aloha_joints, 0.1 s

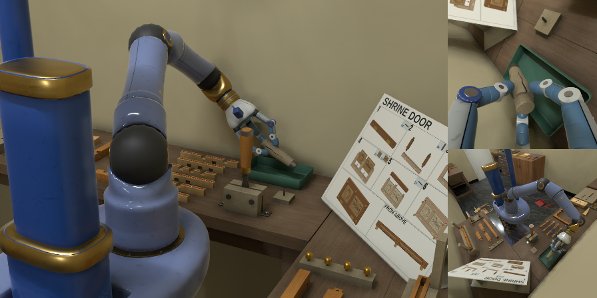R joints -34 62 -30 68 -22 69 -65, 625 -1 84, 2 -74 -67, -2 67 -75, 25, tips 0 -21 146, 16 9 146, -19 11 146. Torso joints 466. Base. Camera -808 -655 723, 81 45 -38, 49 -87 1
[-0.592, 1.080, -0.516, 1.178, -0.383, 1.209, -1.139, 0.18, 0.000, -0.021, 0.146, 0.016, 0.009, 0.146, -0.019, 0.011, 0.146, 0.466, 0.000, 0.000, 0.000]

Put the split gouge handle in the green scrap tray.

[-0.610, 1.129, -0.530, 1.162, -0.402, 1.212, -1.101, 0.07, 0.000, -0.004, 0.138, -0.005, -0.002, 0.134, 0.002, -0.003, 0.133, 0.466, 0.000, 0.000, 0.000]
